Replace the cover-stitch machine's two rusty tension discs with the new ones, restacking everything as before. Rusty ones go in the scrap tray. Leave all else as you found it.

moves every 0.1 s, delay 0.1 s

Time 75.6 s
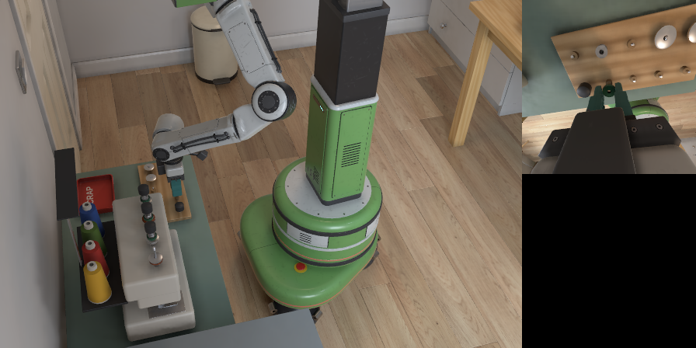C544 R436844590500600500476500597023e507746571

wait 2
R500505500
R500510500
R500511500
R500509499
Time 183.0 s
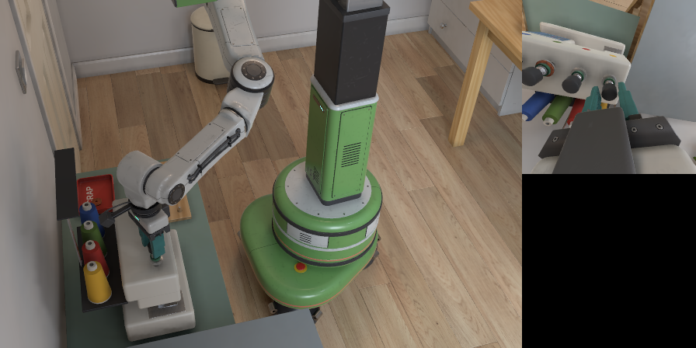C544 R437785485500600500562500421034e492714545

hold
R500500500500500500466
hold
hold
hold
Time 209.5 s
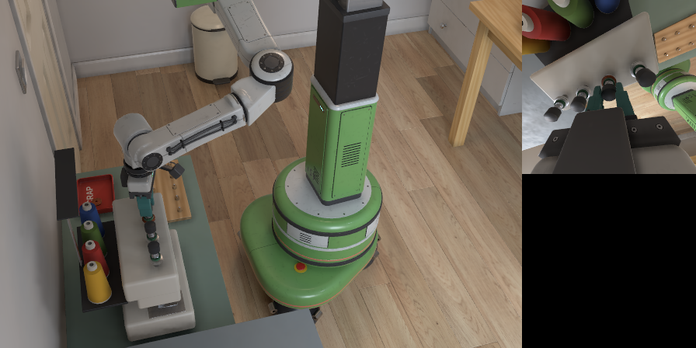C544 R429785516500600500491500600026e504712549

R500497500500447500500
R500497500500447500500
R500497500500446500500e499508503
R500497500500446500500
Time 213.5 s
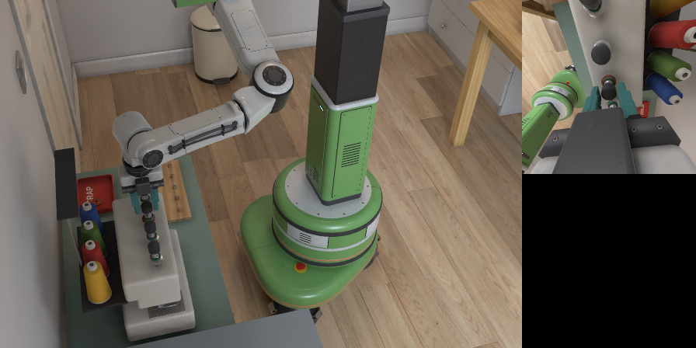C544 R429784516500600499401500484034e503722553

R500500500501553500500e501488495
R500500500500553500500
R500499500500554500500
R500499501500554500500e501487496
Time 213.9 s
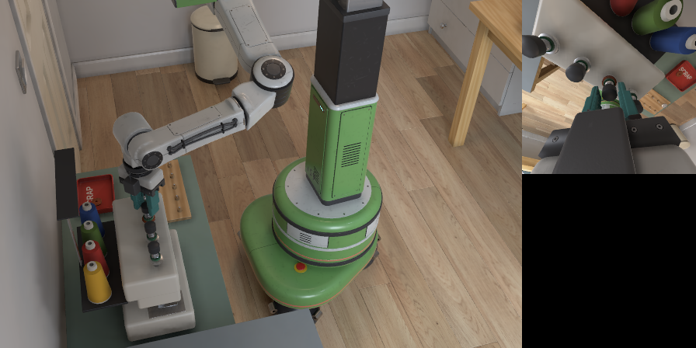C544 R429784516500600500419500559034e504717551

R500500500500554500500
R501500500500554500500
R500500501500553500500e500490497
R501500501500553500500
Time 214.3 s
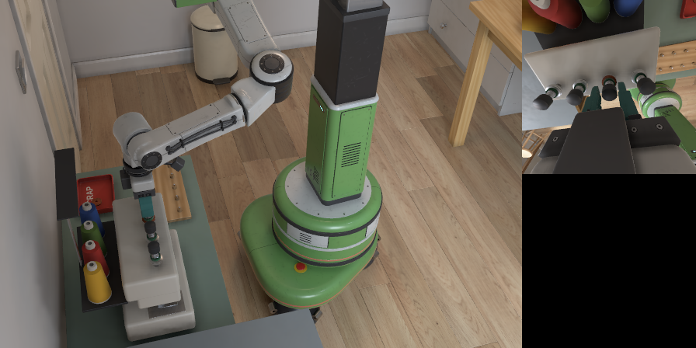C544 R429784516500600500485500599034e504712549

R500500500500554500500
R500500500500554500500e499491497
R500499500500554500500
R500499500500553500500
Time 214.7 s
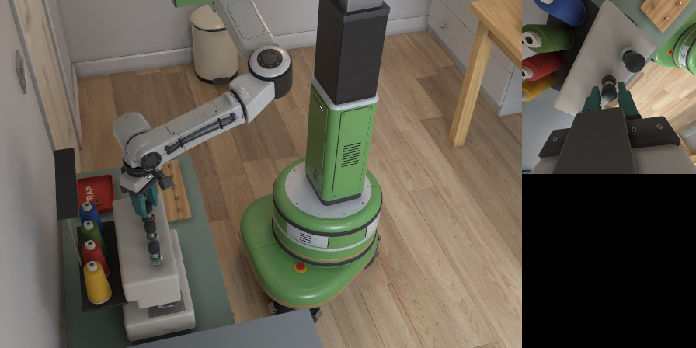C544 R429784516500600500559500580034e503708548

R500500500500553500500e498492497
R500500500500554500500
R501500500500554500500
R501500500500554500500e501493499
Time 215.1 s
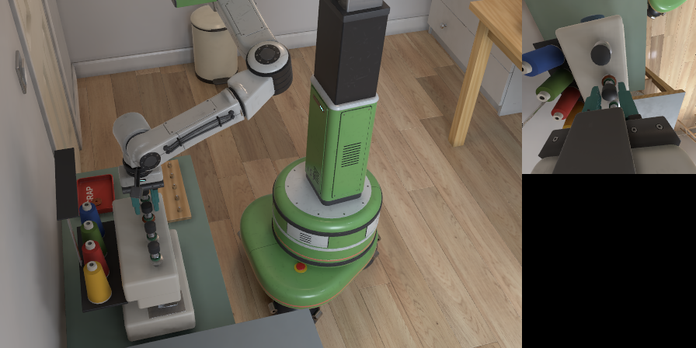C544 R429785516500600500599500514034e503705547

R500499500500552500500
R499500500500546500500
R500500501500537500500e500495499
R501500500500521500500
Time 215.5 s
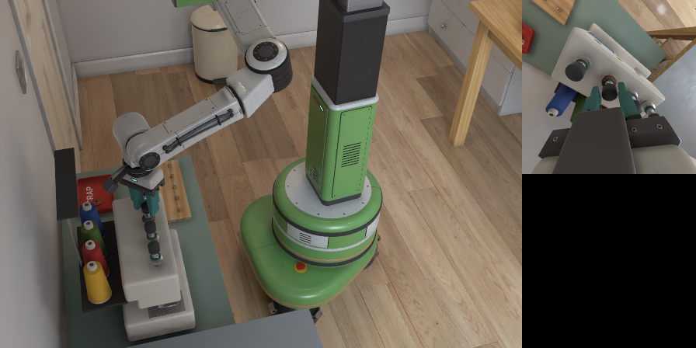C544 R429785516500600500584500446034e502703546

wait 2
R500499500500500500500
hold
R500500500500500500466
R500500501
hold
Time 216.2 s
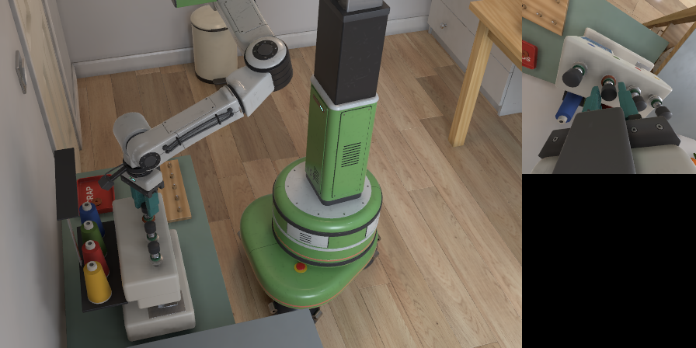C544 R429785516501600500577499436034e502702546

hold
hold
hold
hold
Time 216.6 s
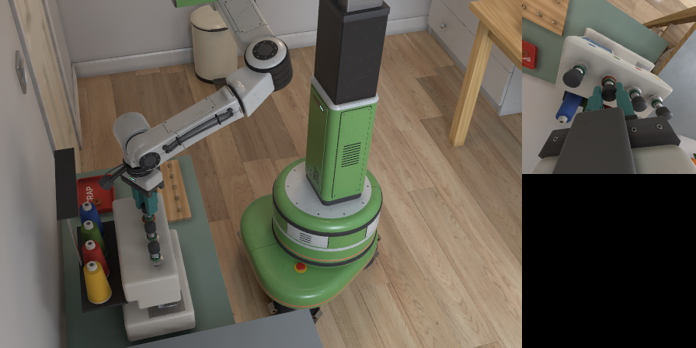C544 R429785516500600500577499436026e502702546

hold
R500499500500486500500
R500499500500470500500
R500499500500458500500e500505501
R499499500500451501500
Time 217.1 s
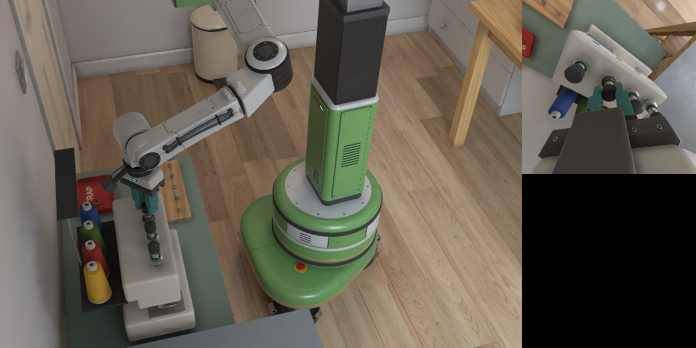C544 R429785516501600500589499454026e502703546

R499499500500447501500e501503501
R499499500500446500500
R499499499500447500500
R499499499499447500500
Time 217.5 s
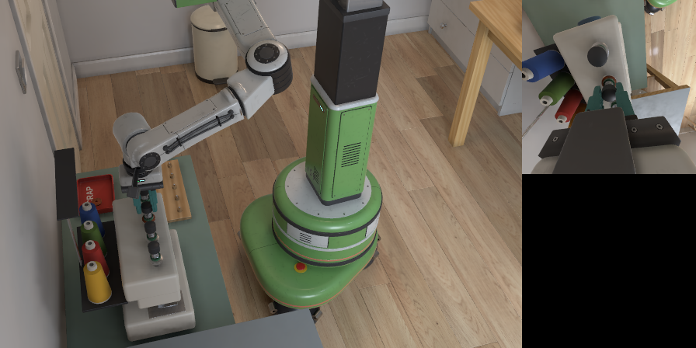C544 R429785516500600500596499527026e503704546

R499498499499446500500e501506502
R499498499499446500500
R499498499499446500500
R499498499499447500500e500507502
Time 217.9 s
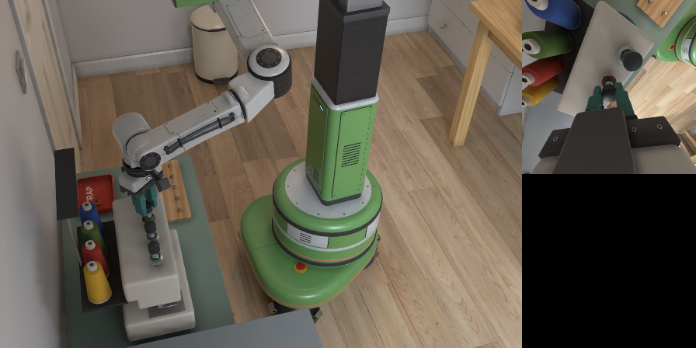C544 R429785516500600500549499587026e503708548

R499498499499447500500
R500498499499446500500
R500498499499446500500e501508503
R500498499499446500500
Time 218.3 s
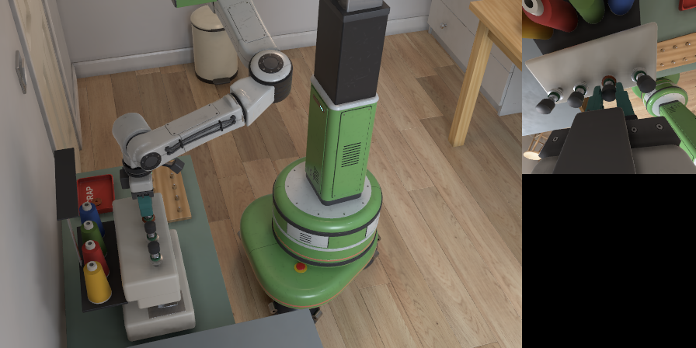C544 R429785516500600501473500596026e503712549

R500497499499447500500e500508503
R500497499499447500500
R500497499499446500500e500508503
R500497499499446500500
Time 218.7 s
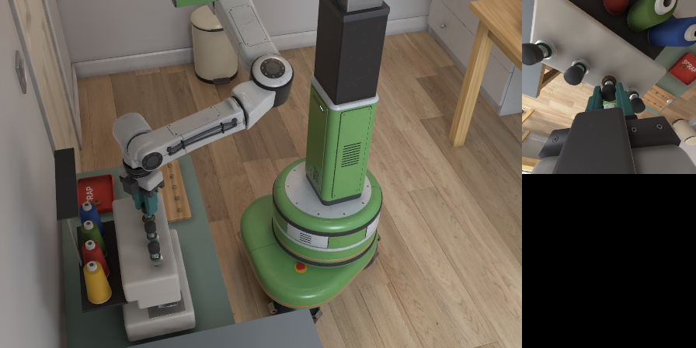C544 R429785516500600501413500549026e504717551

R500497499499447500500
R500497499500447499500e499510504
R500497499500446499500
R500497499500446499500
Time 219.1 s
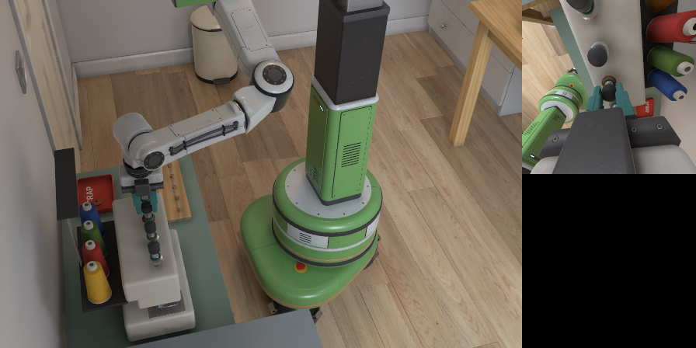C544 R429785516500600500404500473026e503722553

R500497499500446500500e497511504
R500496499500446500500
R500496499500447500500
R500496499500448500500e496513505
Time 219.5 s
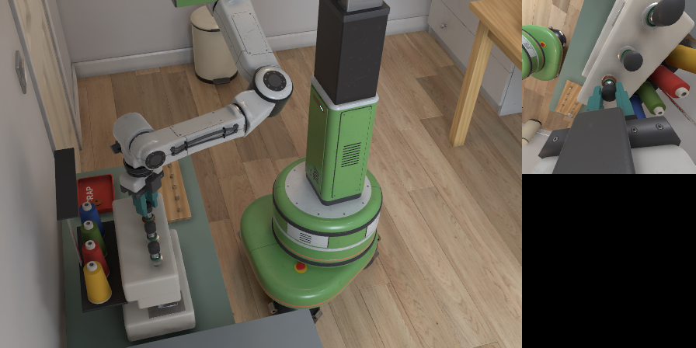C544 R429785516500600500451500413026e502727555

R500496499500454500500e496510504
R500496499500463500500e496508503
R500496499500478500500
hold
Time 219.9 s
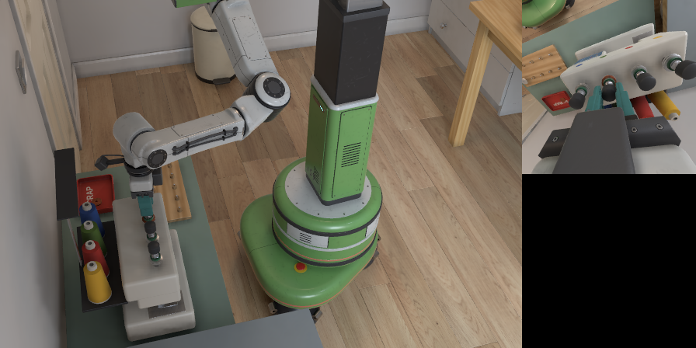C544 R429785516500600500516500401026e501733557

hold
hold
R500496499500501500510
R500496499500501500508
hold
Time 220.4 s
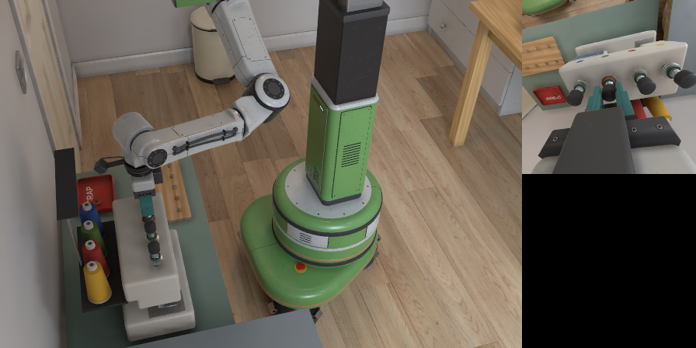C544 R429785516500600500523500403026e501733558

hold
hold
hold
hold
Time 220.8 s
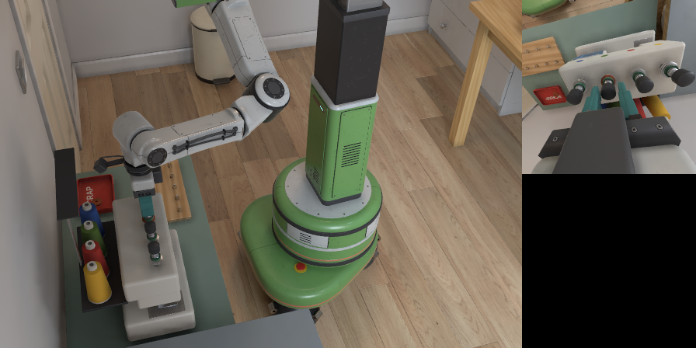C544 R429784516500600500522500403034e501733557

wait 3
R500500500500514500500
R500500500500529500500
R501500500500542500500e504486494
R501500501500549500500
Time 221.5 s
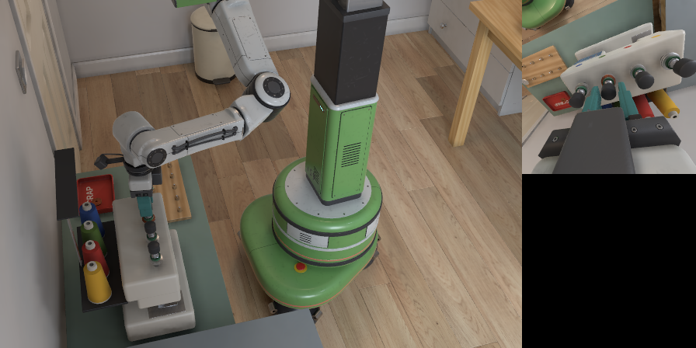C544 R429784516500600500502500400034e501732557

R500499500500553500500
R499500500500554500500e503484493
R500500500500554500500
R501500500500553500500
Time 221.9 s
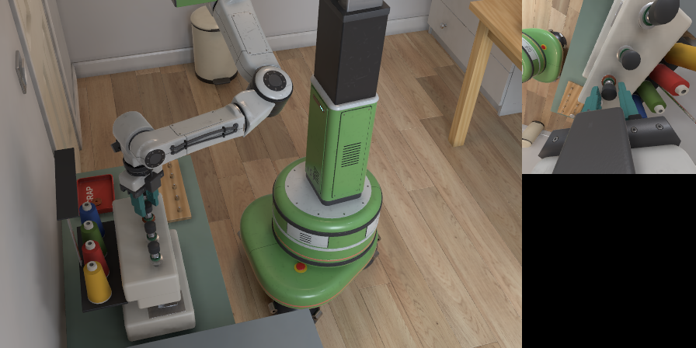C544 R429784516500600500433500426034e503725554

R500500501500553500500e502486494
R500500501500554500500
R500499500500554500500
R500499500500553500500e500487495
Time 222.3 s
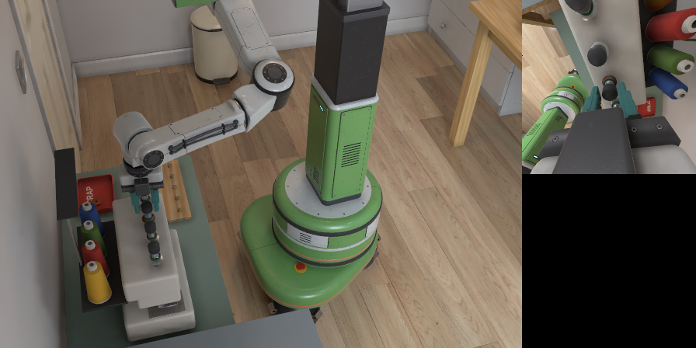C544 R430784516500600500400500495034e504719552

R500500500500553500500
R500500500500554500500
R499500501500554500500e500489496
R499500501500554500500
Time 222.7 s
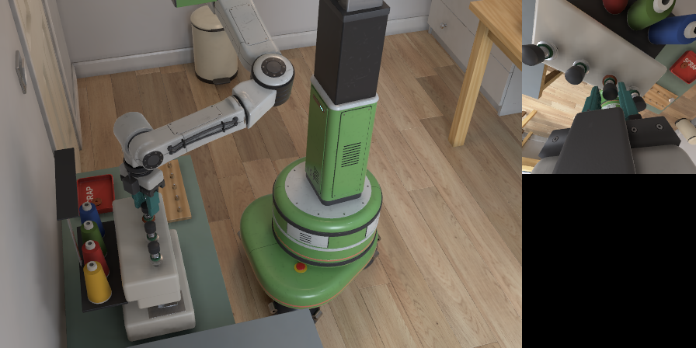C544 R430784516500600500426500567034e504715550

R500500500500554500500
R501500500500553500500e499489496
R500500500500553500500
R500500500500554500500
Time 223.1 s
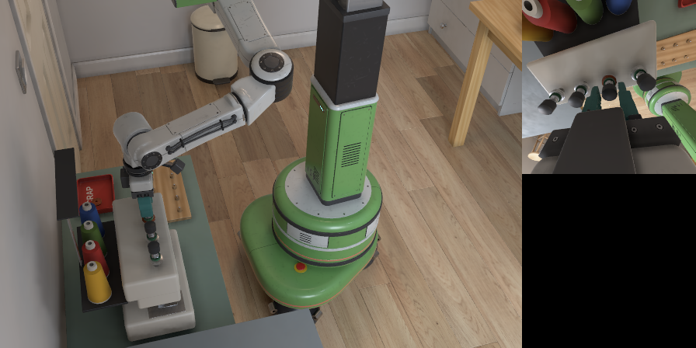C544 R429784516500600500496500600034e504710548

R500500500500554500500e498491497
R500500500500553500500
R500500500500553500500
R500500500500554500500
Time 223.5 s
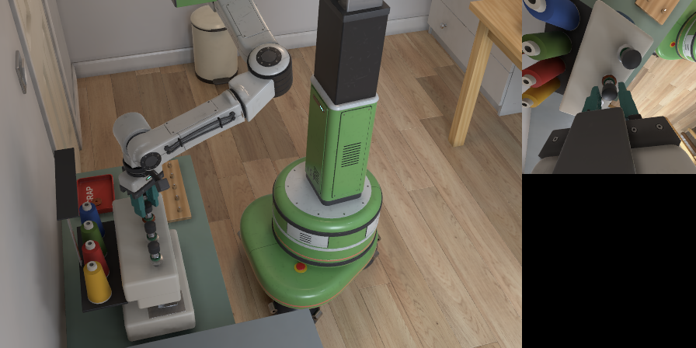C544 R429785516500600500568500573034e503706547

R500499500500554500500e500492498
R500500501500554500500
R500500501500554500500e499492498
R500500500500552500500
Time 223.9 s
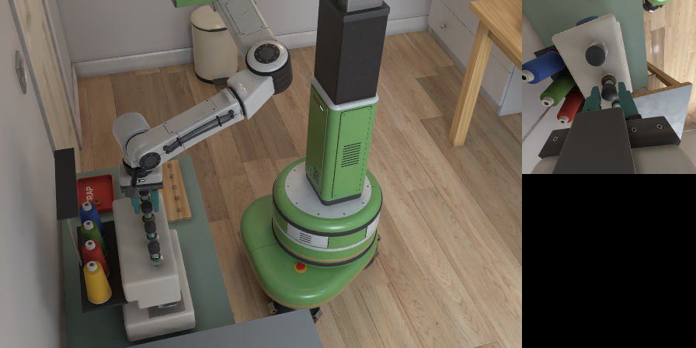C544 R429785516501600500600499503034e503704546

R500500500500546500500
R500500500500537500500
R500499500500521500500
hold
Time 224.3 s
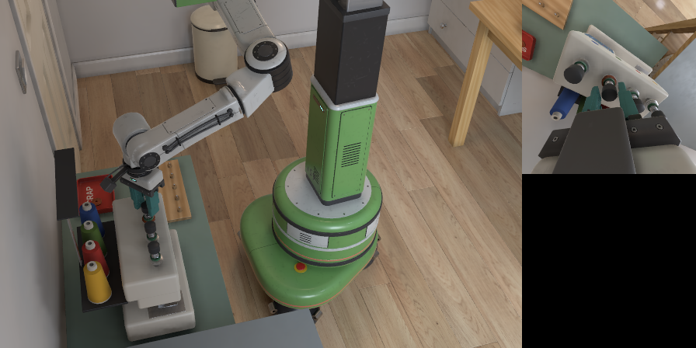C544 R429785516500600500580499440034e502702546

R500500500500501500500
hold
hold
R500499500500500500466
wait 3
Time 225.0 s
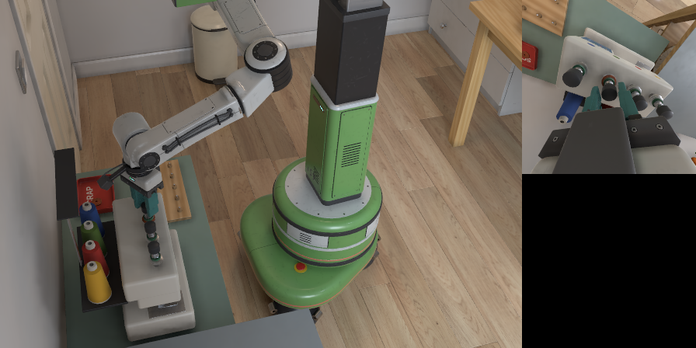C544 R429785516501600500576499435034e502702546

hold
hold
hold
hold
R500500500500485501500e501498500
